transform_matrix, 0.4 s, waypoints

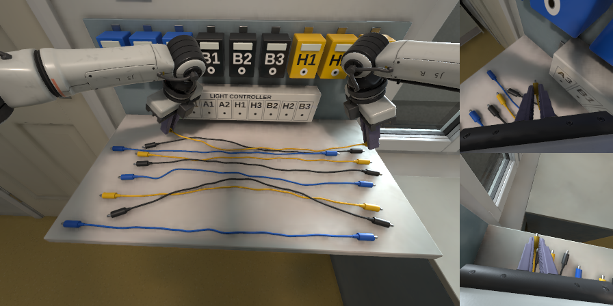R 566 -351 36, 4 -50 -87, -100 -8 0, 12. L 592 214 36, 28 41 -87, 83 -56 0, 12. Base. Camera 150 5 407, 69 4 -73, 6 -100 0
right matrix: 0.068 -0.997 0.042 0.566 -0.863 -0.079 -0.499 -0.351 0.500 -0.002 -0.866 0.036; gripper: 0.012
left matrix: 0.484 0.828 0.283 0.592 0.718 -0.561 0.411 0.214 0.499 0.004 -0.867 0.036; gripper: 0.012
base: 0.000 0.000 0.000

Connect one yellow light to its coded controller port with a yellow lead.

right matrix: 0.305 -0.935 0.178 0.535 -0.811 -0.353 -0.466 -0.325 0.499 -0.002 -0.866 0.079; gripper: 0.000
left matrix: 0.599 0.719 0.353 0.563 0.633 -0.695 0.341 0.185 0.491 0.019 -0.871 0.079; gripper: 0.000
